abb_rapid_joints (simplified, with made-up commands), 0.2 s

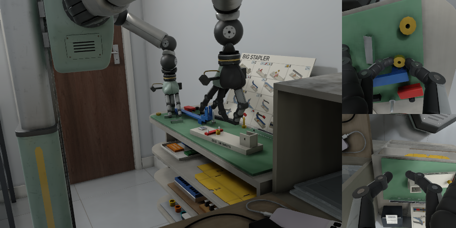R joints 111 55 -120 126 -72 1 50, 421 -267 942, 0 0 -100, -31 95 0, 24, tips 0 -22 145, 23 102 129, 0 20 147, -23 101 130. L joints 92 68 -124 107 -59 -8 30, 425 402 807, 0 0 -100, 12 99 0, 19, tips 0 20 144, 23 -93 137, 0 -17 146, -23 -92 138. Torso joints 760. Base. Camera 30 -1125 1203, 24 94 -25, 96 -26 -6
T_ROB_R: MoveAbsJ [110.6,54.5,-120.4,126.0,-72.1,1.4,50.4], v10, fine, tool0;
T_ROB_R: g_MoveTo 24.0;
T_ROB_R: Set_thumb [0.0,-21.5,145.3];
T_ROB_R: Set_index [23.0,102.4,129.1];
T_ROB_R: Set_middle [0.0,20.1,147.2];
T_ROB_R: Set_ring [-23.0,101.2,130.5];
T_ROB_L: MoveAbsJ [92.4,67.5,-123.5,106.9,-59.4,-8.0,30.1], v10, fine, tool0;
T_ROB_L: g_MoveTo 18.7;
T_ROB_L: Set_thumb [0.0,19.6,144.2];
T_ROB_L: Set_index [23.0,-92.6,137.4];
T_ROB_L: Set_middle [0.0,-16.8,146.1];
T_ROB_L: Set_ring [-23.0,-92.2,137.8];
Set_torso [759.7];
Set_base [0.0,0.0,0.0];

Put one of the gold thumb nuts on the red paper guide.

T_ROB_R: g_MoveTo 24.6;
T_ROB_R: Set_thumb [0.0,-21.4,145.4];
T_ROB_R: Set_index [23.0,102.1,129.5];
T_ROB_R: Set_middle [0.0,20.2,147.1];
T_ROB_R: Set_ring [-23.0,102.7,129.0];
T_ROB_L: g_MoveTo 4.1;
T_ROB_L: Set_thumb [0.0,11.4,141.6];
T_ROB_L: Set_index [23.0,-87.9,140.6];
T_ROB_L: Set_middle [0.0,-5.0,141.2];
T_ROB_L: Set_ring [-23.0,-88.2,139.2];
Set_base [-0.1,0.0,0.0];
